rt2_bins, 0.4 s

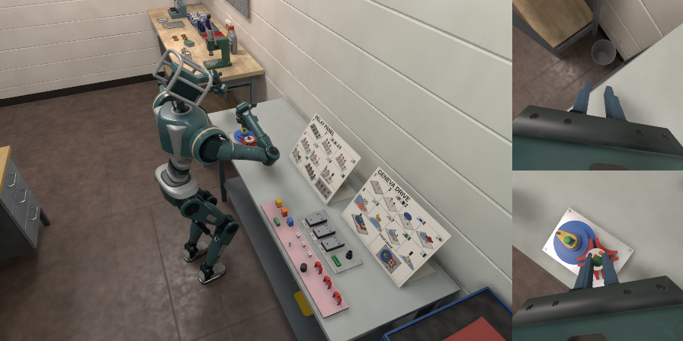R 430 5 137, 38 24 -89, 53 -85 0, 17. L 526 469 103, 37 19 -91, 45 -89 -1, 26. Base. Camera -511 -1355 1270, 44 61 -66, 81 -59 -1

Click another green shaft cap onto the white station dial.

0 128 128 128 128 128 128 255 128 128 128 128 128 128 195 129 135 130
